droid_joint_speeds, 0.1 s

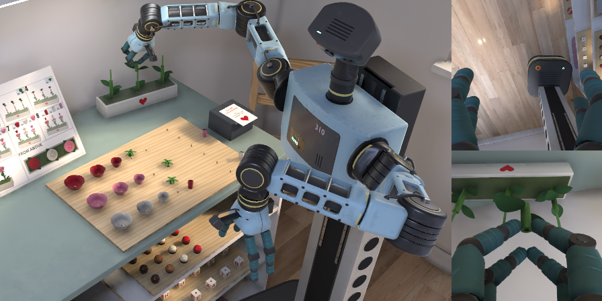R joints 58 113 -64 90 -106 73 157, 296 -743 1028, 7 -50 -87, 99 12 0, 9, tips 19 -13 131, 19 12 131, -19 7 131, -19 -7 130. L joints 125 53 -106 103 -67 98 -42, 447 233 1110, 0 0 -100, 0 -100 0, 112, tips 19 66 131, 19 -66 131, -19 -66 131, -19 66 131. Torso joints 690. Base. Camera 960 917 2012, -43 -67 -61, -87 49 8

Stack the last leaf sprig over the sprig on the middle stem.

[-0.13, -0.34, 0.25, -0.94, -0.11, 0.18, -0.11, 1.00, 0.000, 0.000, 0.000, 0.000, 0.000, 0.000, 0.000, 0.000, 0.000, 0.000, 0.000, 0.000, 0.00, 0.00, 0.00, -0.01, 0.00, 0.00, 0.00, 0.00, 0.000, 0.000, 0.000, 0.000, 0.000, 0.000, 0.000, 0.000, 0.000, 0.000, 0.000, 0.000, 0.000, 0.000, 0.000, 0.00]
